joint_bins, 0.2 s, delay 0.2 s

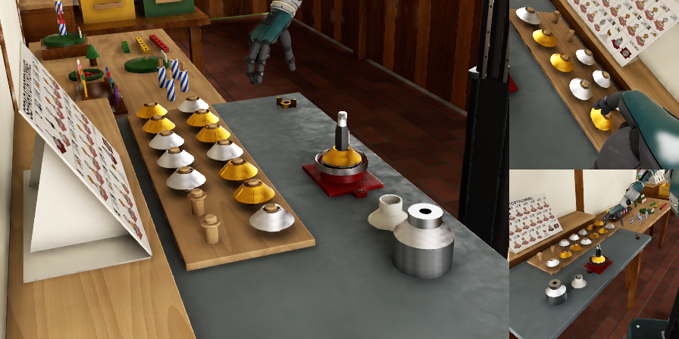R joints 15 103 -61 129 15 -27 88, 351 -354 167, 0 6 -100, 100 -6 0, 96, tips 15 -13 123, 24 106 124, 6 106 125, -10 40 66, -21 39 59. Torso joints 825. Base. Camera 1468 656 615, -65 -63 -42, -68 73 -4

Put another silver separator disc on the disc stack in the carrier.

139 92 140 107 141 97 107 255 128 128 128 128 128 128 128 128 128 128 128 128 128 128 128 128 128 128 128
